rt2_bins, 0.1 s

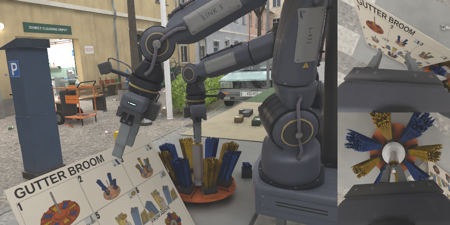R 375 49 206, 0 0 -100, -59 81 0, 18. L 346 462 303, 37 15 -92, 37 -93 0, 66. Base. Camera -47 905 473, 52 -84 -18, -85 -52 -6

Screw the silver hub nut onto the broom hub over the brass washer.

0 128 128 128 128 127 105 178 128 128 128 128 128 128 102 128 128 128
